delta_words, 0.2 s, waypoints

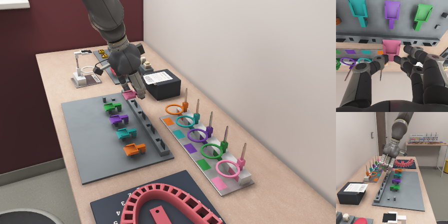R -80 470 827, 29 94 19, -44 -4 90, 9, tips 0 -20 176, 30 38 178, 0 13 177, -30 38 178. Base. Camera 1463, 2 56 83, 100 -4 0

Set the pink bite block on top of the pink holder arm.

R right 35 up 8 near 39 tipaway 0 close 9t500506498i500500500m500490496r500500500 B500500500
